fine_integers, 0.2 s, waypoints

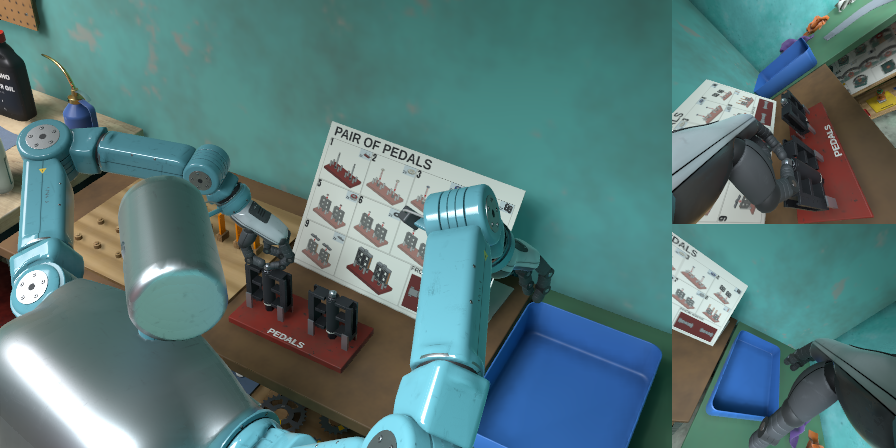R 422 -339 361, 0 0 -100, 97 -26 0, 96, tips 15 -12 123, 21 106 124, 4 106 125. L 475 149 116, 0 0 -100, -52 85 0, 2, tips 17 -34 106, 18 -57 108, 6 -45 63. Base. Camera -293 -671 1067, 61 52 -60, 66 -75 1
42185,-33949,36083,-24906,-19139,-13,9600,1503,-1205,12306,2122,10565,12425,404,10633,12533,47514,14895,11578,-8521,30224,-29,186,1716,-3419,10639,1834,-5748,10824,644,-4462,6317,0,0,0

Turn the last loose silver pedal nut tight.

42136,-34034,36060,-24769,-19327,-68,9600,1500,-1198,12309,2123,10560,12426,403,10630,12534,47495,14613,11378,-1905,31365,37,0,2084,-5431,9336,2227,-3887,9533,646,-4472,6316,-7,5,-1
